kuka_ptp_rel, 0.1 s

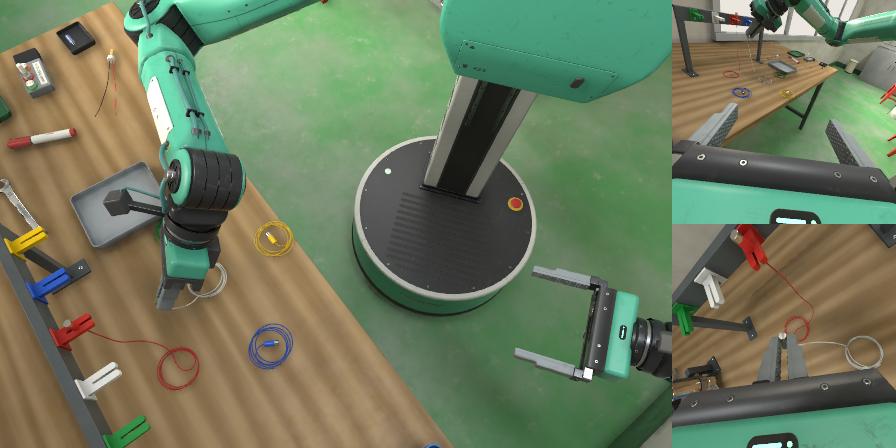R joints 45 61 -40 113 39 -87 98, 632 -429 198, 58 -26 -77, -75 -54 -38, 9. L joints 26 33 -25 110 109 -68 127, 508 71 207, -7 -98 -19, -100 6 6, 110. Torso joints 623. Camera 747 -146 871, -40 -11 -91, -29 96 1

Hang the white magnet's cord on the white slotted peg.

R: PTP_REL {A1 3.46, A2 -1.81, A3 -4.11, A4 -0.80, A5 -5.33, A6 -1.80, A7 -4.16}
R: GRIP(0.0)
L: PTP_REL {A1 -0.05, A2 -0.01, A3 0.00, A4 -0.04, A5 0.00, A6 -0.01, A7 -0.08}
